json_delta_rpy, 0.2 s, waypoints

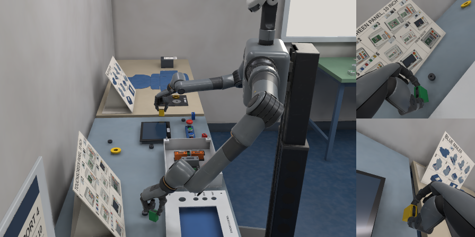R 584 -423 75, 1 0 -100, 95 -31 1, 13, tips 16 26 123, 25 66 125, 6 44 63, -14 43 56. L 434 513 64, 0 0 -100, -100 3 0, 13, tips 17 -26 123, 25 -66 125, 6 -45 63, -14 -42 56. Base. Camera 183 1589 928, 14 -90 -41, -99 -15 1

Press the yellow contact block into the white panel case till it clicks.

{"right": {"position": {"x": -2.1, "y": 6.1, "z": 42.9}, "rotation": {"roll": 0.0, "pitch": 0.0, "yaw": 1.0}, "grip": 0.00, "thumb": {"thumb_x": 2.8, "thumb_y": 15.7, "thumb_z": -3.9}, "index": {"index_x": -1.0, "index_y": -14.8, "index_z": -4.9}, "middle": {"middle_x": 0.0, "middle_y": 0.0, "middle_z": 0.4}, "ring": {"ring_x": 0.1, "ring_y": -0.1, "ring_z": 0.2}}, "left": {"position": {"x": -0.2, "y": 0.0, "z": 0.2}, "grip": 0.00, "thumb": {"thumb_x": 3.0, "thumb_y": -15.0, "thumb_z": -4.0}, "index": {"index_x": -1.0, "index_y": 15.1, "index_z": -5.0}, "middle": {"middle_x": 0.0, "middle_y": 0.5, "middle_z": 0.3}, "ring": {"ring_x": 0.1, "ring_y": 0.1, "ring_z": 0.2}}, "base": {"forward": 0.1, "left": 0.0, "turn_left": 0.0}}
